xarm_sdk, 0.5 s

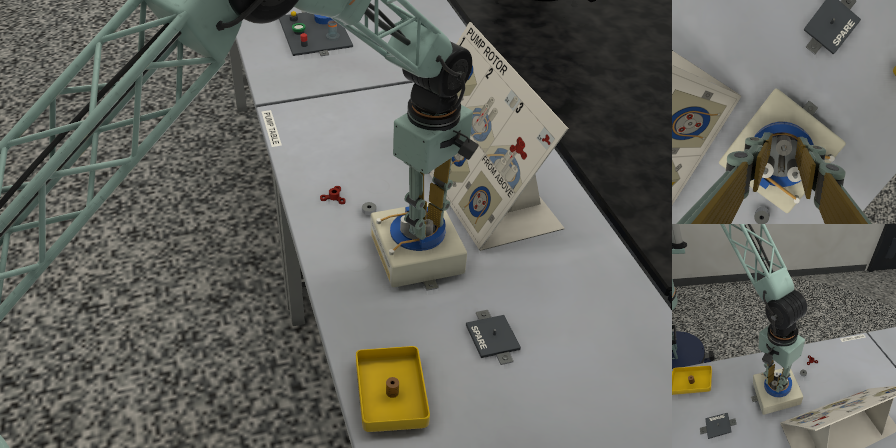R 828 486 107, 0 0 -100, -86 -51 0, 38. Camera 436 -581 1140, 15 72 -68, 97 -22 -3
arm.set_servo_cartesian([827.8, 486.1, 106.5, 179.9, 0.0, -59.6])
arm.set_gripper_position(183)

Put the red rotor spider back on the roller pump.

arm.set_servo_cartesian([828.2, 485.4, 133.2, 180.0, 0.1, -59.7])
arm.set_gripper_position(212)
